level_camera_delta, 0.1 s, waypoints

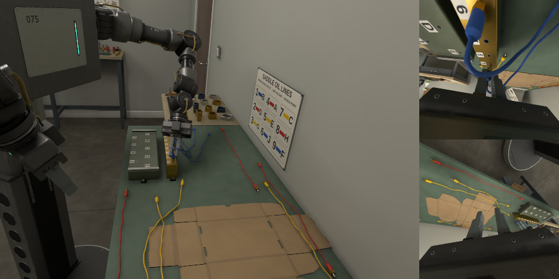R -234 307 399, 26 91 32, -78 0 63, 26. L -90 504 878, -4 70 -71, 100 -1 -6, 11. Base. Camera 1496, 4 44 90, 100 -9 0

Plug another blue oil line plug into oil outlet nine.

R501500500500500500500 L500504500501500500489 B500500500
